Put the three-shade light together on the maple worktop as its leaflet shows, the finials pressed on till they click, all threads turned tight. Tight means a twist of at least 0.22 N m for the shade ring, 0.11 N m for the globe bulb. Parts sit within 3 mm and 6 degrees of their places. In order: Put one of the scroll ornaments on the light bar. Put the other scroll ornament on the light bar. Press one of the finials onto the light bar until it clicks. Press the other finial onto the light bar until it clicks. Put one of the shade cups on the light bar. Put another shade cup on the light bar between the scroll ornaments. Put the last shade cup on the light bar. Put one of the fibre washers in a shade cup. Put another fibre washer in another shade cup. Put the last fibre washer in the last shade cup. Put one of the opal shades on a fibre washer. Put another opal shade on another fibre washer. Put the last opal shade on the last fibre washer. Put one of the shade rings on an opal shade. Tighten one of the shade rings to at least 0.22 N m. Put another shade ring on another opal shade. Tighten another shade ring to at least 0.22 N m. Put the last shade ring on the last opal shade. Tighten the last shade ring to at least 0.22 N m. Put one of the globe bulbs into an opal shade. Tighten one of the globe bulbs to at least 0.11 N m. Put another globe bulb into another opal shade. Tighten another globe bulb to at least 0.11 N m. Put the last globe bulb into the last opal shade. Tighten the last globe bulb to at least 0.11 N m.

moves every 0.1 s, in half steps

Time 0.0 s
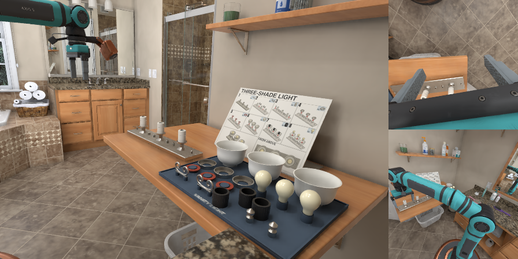C515 R380518501500600500427500568110

R500498497
B503499497
B511496488
B522492476
B533488465
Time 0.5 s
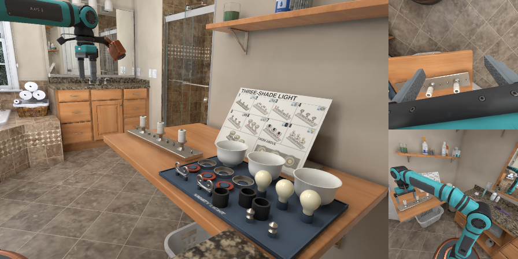C515 R392518501500600500431500572110

R501498499 B542484455
B550481446
B556478439
B560476434
B562474431
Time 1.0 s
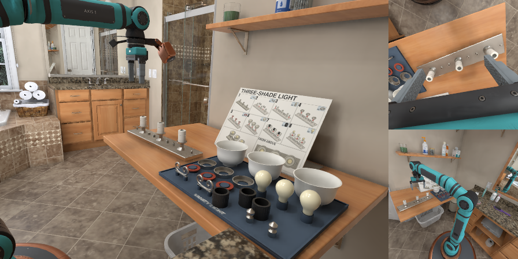C515 R447518492500600500448500585110

B562474431
B560476434
B556478438
B551480445
B543483453
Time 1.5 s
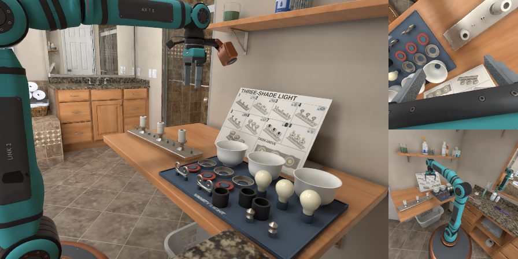C515 R501518469500600500468500595110

B534487463
B523492474
B512496487
hold
hold
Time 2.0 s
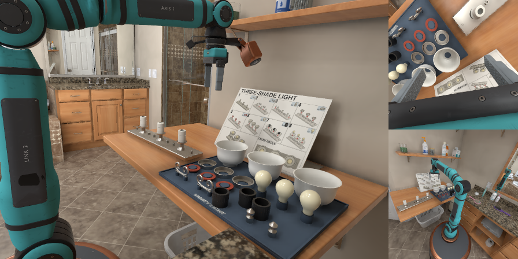C515 R515518460500600500474500597110

hold
hold
hold
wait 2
E507510
E523534
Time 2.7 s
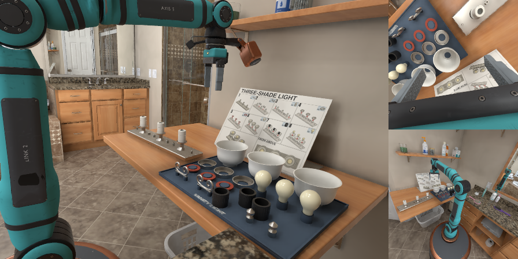C515 R515518461500600500474500597110

E547568
E569601
E583622
E586627
E578614
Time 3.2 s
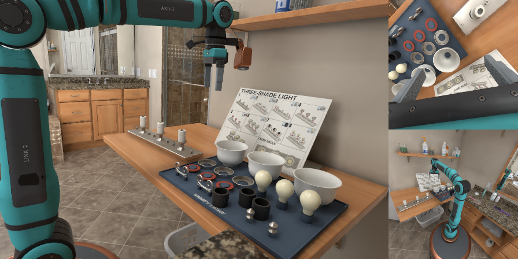C515 R515518461500600500474500597110

E558585
hold
hold
hold
hold
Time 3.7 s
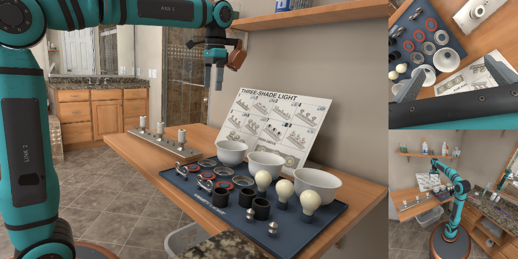C515 R515518461500600500474500597110

hold
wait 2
R497508487500506500500
R495518472500514500500
R494532451500526500500
R493542435500534500460
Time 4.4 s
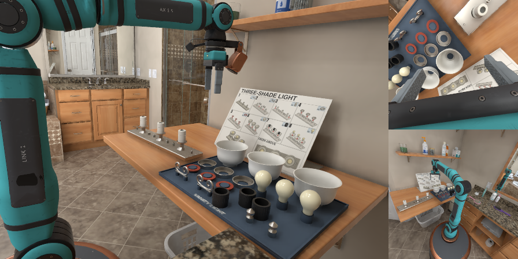C515 R515521457500600500481500598110

R492554423500540500460
R491560416500544500460
R492562413500546498460
R490560412500546498462
R492560412500546498500
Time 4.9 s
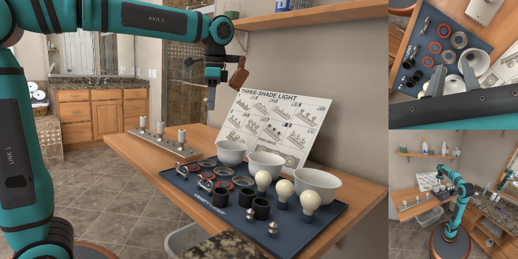C515 R513534439500600501514499599024

R492560414498546500500
R492562414498546500500
R492562413498546501500
R489562412499546498500
R490562415499546498500
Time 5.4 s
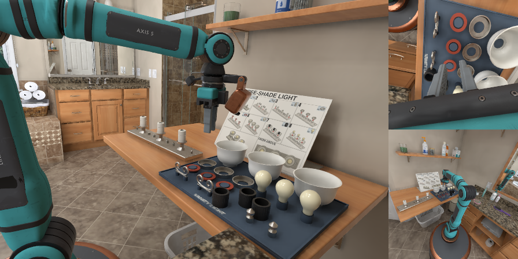C515 R512548421500600501547500588024

R491562416499546498500
R491560418498544501500
R494556428498538501500
R494550440497532500500
R495542457499522499500
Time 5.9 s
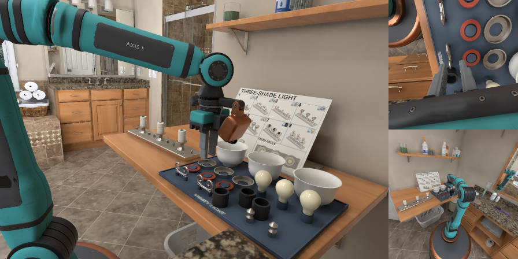C515 R511562404500600501572500569024

R495532473499514499500
R498518487
hold
hold
hold
hold
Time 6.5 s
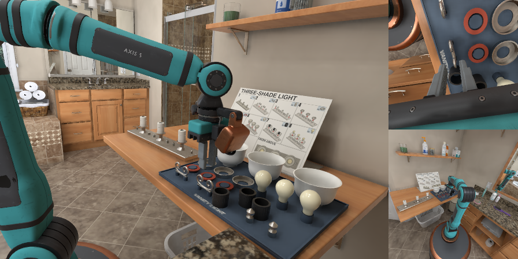C515 R510566401500600500576500565024

hold
R498496499
R497496497500502500500
hold
R497496500
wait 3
R496516502
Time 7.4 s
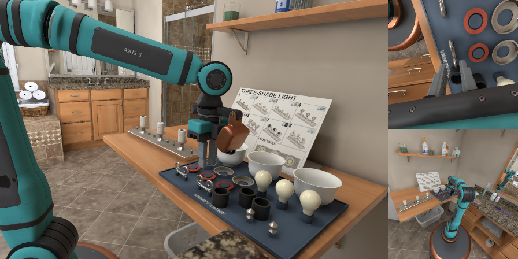C515 R510566401500600500577500564024

R496532505
R496550505
R497554503
R497552500
R497544500
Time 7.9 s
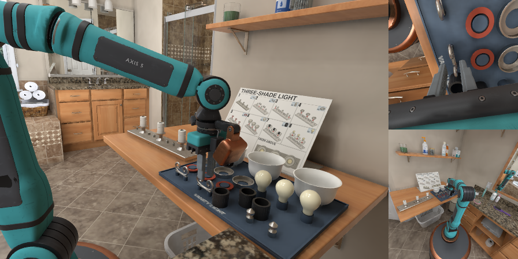C515 R510575401500600500577500564024

R497532500
R497522500
hold
hold
hold
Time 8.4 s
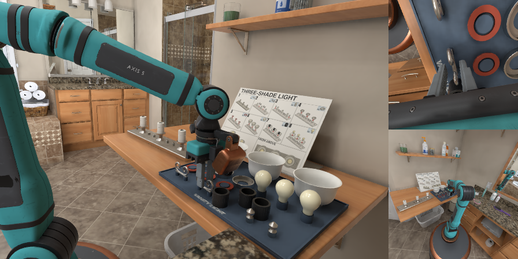C515 R510580401500600500577500564024

R498498499500500500476
hold
hold
hold
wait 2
R497478500
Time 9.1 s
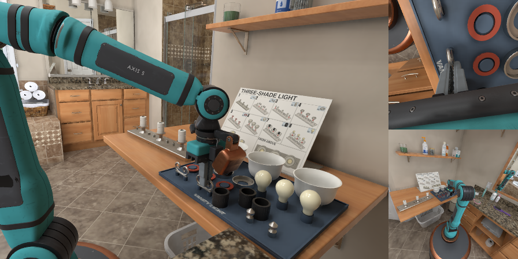C515 R510580401500600500577500564005

R497456503
R494424511
R488404521
R477402543
R465412567500498500500
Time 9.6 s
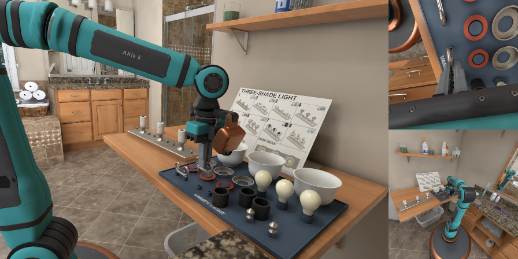C515 R508566405500600500577500564005

R455436592
R446456609
R442472619502498501500
R439478622
R438482623
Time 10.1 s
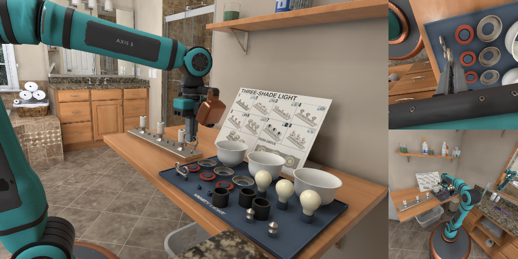C515 R497556427500600499576500565005

R437484623502498501500
R436484624
R439484624
R438484624
R438484623503498503500
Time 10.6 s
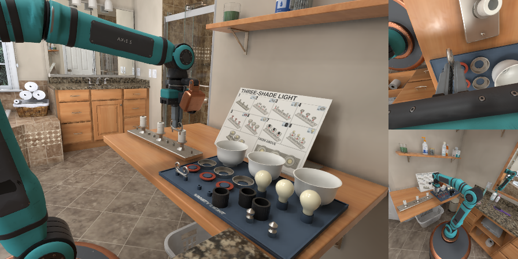C515 R484552454501600499576500566005

R438484623
R439482625
R438484624502498501500
R437484626
R438484624
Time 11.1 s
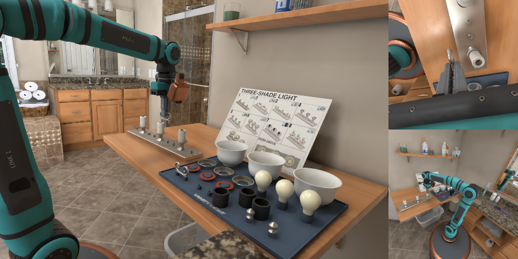C515 R471549481500600499575501567005

R438484624503498500500
R437488624
R438492622501498501500
R442506618
R447526606501498501500
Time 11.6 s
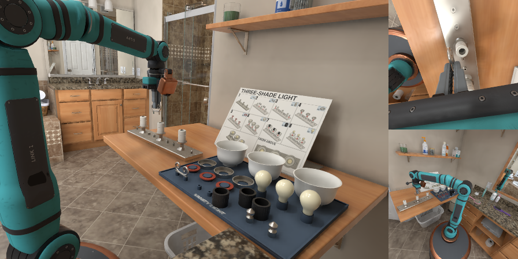C515 R458546507500600499574500567005

R457556585
R466578564
R478588542
R487584526
R491566513
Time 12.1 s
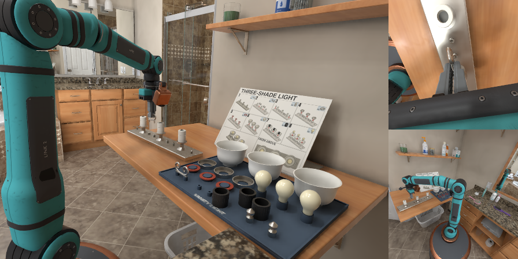C515 R451562521500600500573500568005

R495544506
R496524502
hold
hold
hold
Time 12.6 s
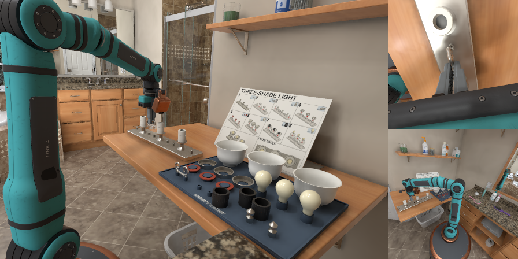C515 R451568522500600500573500568005

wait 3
R500496497
hold
hold
R500510497
R501524496
R501532496
R500530497
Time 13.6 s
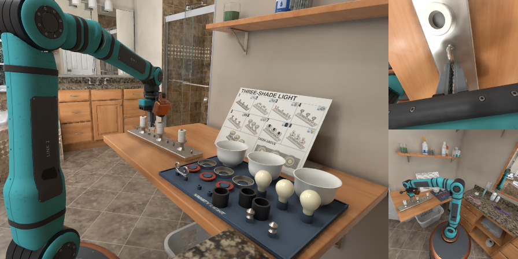C515 R451572522500600500573500568005

R499522499
R499516499
hold
R498504496
hold
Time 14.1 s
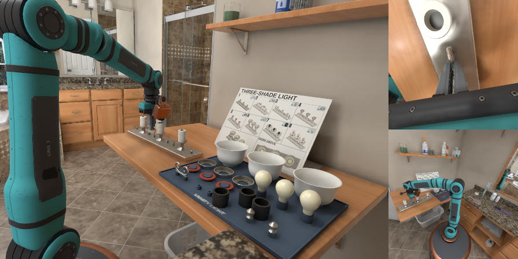C515 R451576522500600500573500568005

hold
hold
R500502497
R500508497
R500510497
R500510497
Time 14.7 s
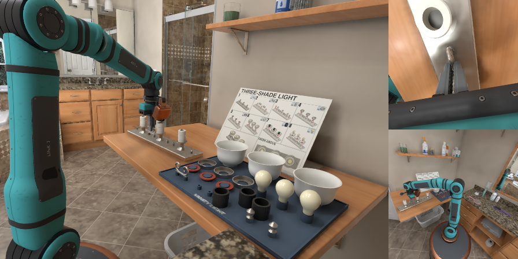C515 R451577522500600500573500568005

hold
hold
R499506499500500500519
hold
hold
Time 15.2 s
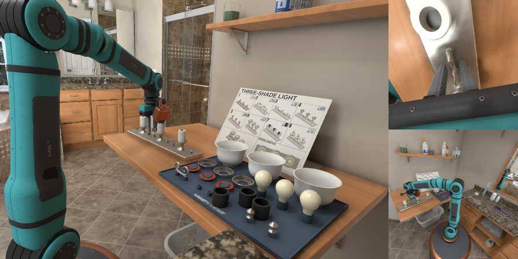C515 R451578522500600500573500568024

hold
R498492496
R500478494
R502456491
R506428481
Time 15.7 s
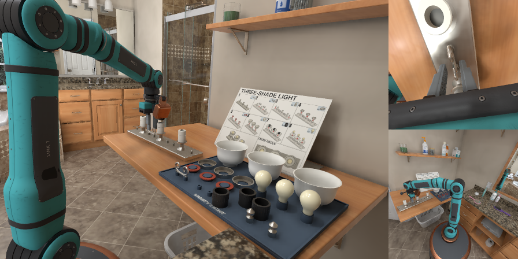C515 R452574521500600500573500568024

R511410467
R518402448
R527406432
R535430412500502500500
R543456398
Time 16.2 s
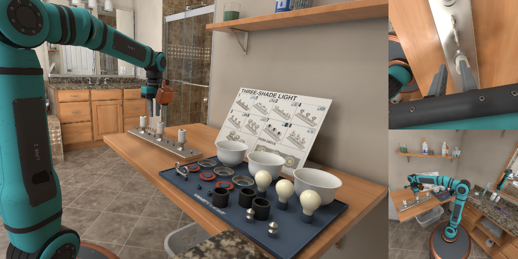C515 R457556508500600501574500568024

R546482385
R550498380499502499500
R551506376
R552510374499502499500
R551512374
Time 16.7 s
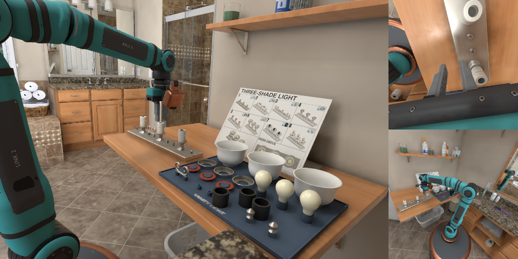C515 R468556483499600501575500567024

R551512374499502499500
R551514374
R549512375499502499500
R552512375
R551512375498502499500
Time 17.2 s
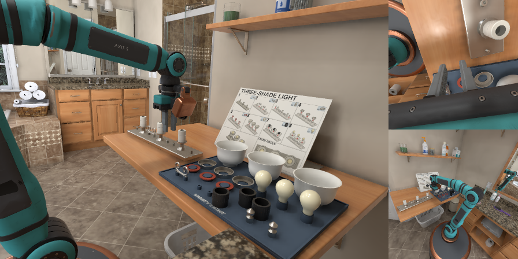C515 R479559456499600501575500566024

R551514375
R550514376
R549514379498502499500
R548512383
R543516397
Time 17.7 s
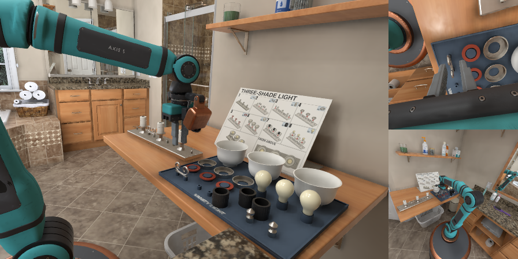C515 R490561430499600502576500565024

R536518415
R525520440
R517516459
R508510478
hold
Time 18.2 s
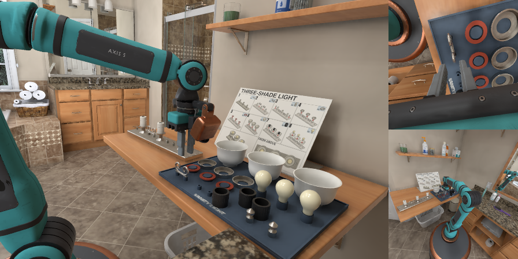C515 R495565419499600501576500565024

R500502497498502499500
hold
hold
R488508511
R482520521
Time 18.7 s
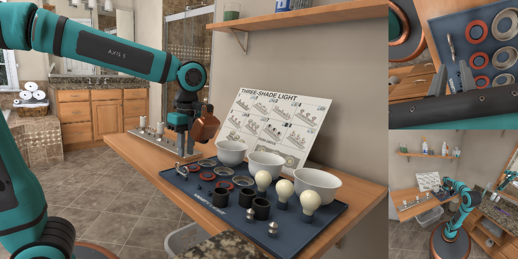C515 R494566420500600500577500564024

R481538523500502500500
R487550515
R492556506
R496554502500500500500
R497542500
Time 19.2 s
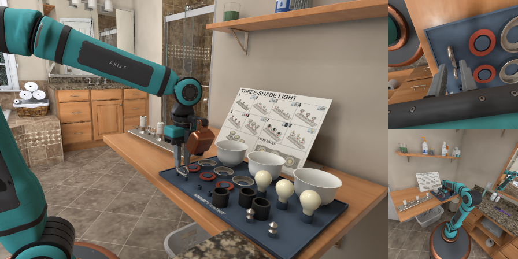C515 R492577423500600500577500563024

R498530499
R498514499
R498506499
hold
R498498499500500500476
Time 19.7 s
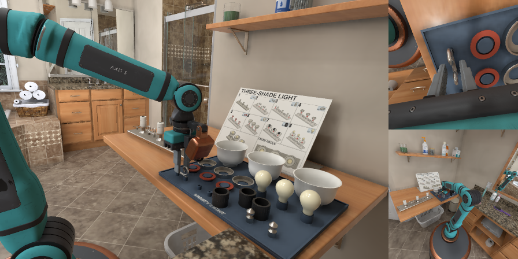C515 R492580423500600500577500563024

R498498499
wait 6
R497500500
hold
hold
R496480502
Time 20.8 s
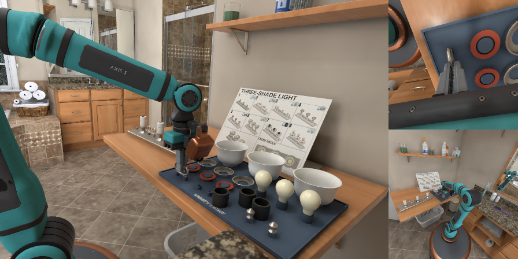C515 R492580423500600500577500563005

R496458505
R495432512
R491420526
R487424554500498500500
R481434583
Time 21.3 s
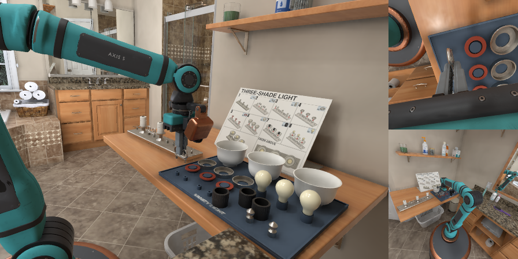C515 R491566429500600500577500564005

R476444607
R471450619502498501500
R472450625502496501500
R470452626
R471452627502496501500
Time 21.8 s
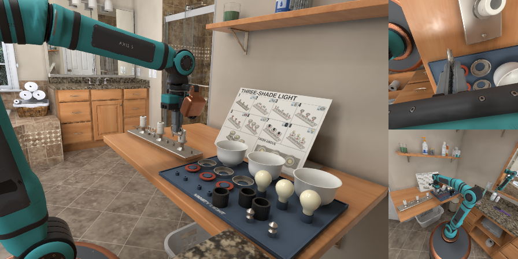C515 R485556454500600499576501565005

R470452627
R471454628
R472462627503498500500
R472482617502496501500
R475508604
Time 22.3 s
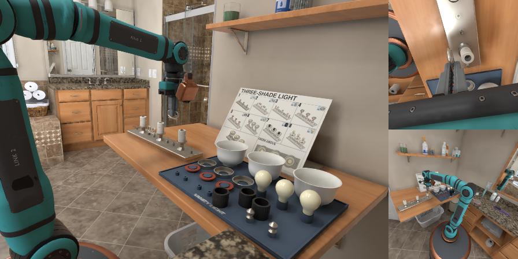C515 R479548481500600499574501567005

R481544585
R483574566
R488586546
R491584530
R495564517
